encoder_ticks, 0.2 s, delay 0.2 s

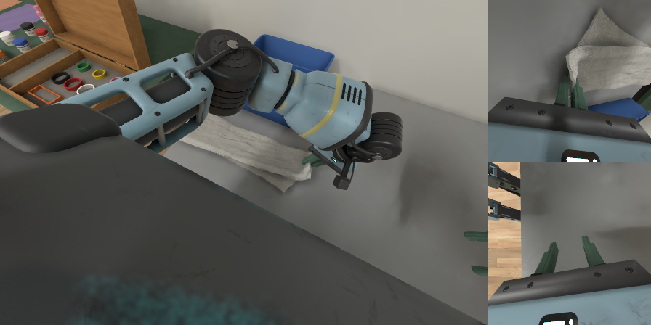R joints 115 82 -93 118 115 -73 -68, 386 -316 141, -8 49 -87, 99 17 0, 47. L joints 112 -6 -109 69 -96 94 77, 498 -3 26, 6 42 -91, -1 91 42, 6. Torso joints 414. Base. Head 29 60. Camera 168 32 503, 44 24 -87, 48 -88 0
3352,2978,988,3392,3362,1213,1272,47,3319,1975,808,2838,951,3122,2924,6,414,0,0,2048,2373,2733

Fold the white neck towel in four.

3352,2978,988,3392,3362,1213,1272,47,3329,1998,810,2868,953,3124,2929,39,414,0,0,2048,2371,2732
